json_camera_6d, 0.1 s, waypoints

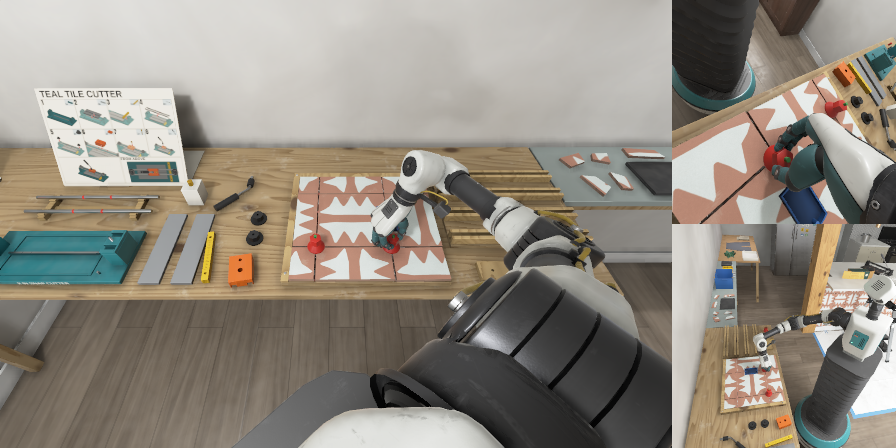R 151 44 818, 25 54 80, -87 48 -5, 20, tips 14 27 124, 25 59 125, 7 65 125, -10 43 56, -22 41 51. Base. Head -40 50. Camera 706, 0 -64 -77
{"arm": {"position": [0.151, 0.044, 0.818], "rotation": [0.416, 0.690, -0.592, -0.874, 0.483, -0.051], "gripper": 0.020, "thumb": [0.014, 0.027, 0.124], "index": [0.025, 0.059, 0.125], "middle": [0.007, 0.065, 0.125], "ring": [-0.010, 0.043, 0.056], "little": [-0.022, 0.041, 0.051]}, "base": [0.000, 0.000, 0.000], "head": [-0.698, 0.871]}

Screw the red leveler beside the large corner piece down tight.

{"arm": {"position": [0.151, 0.041, 0.821], "rotation": [0.336, 0.722, -0.604, -0.904, 0.428, 0.009], "gripper": 0.006, "thumb": [0.028, 0.058, 0.112], "index": [0.021, 0.046, 0.120], "middle": [0.005, 0.047, 0.118], "ring": [-0.010, 0.042, 0.056], "little": [-0.021, 0.041, 0.052]}, "base": [0.000, 0.000, 0.000], "head": [-0.690, 0.863]}
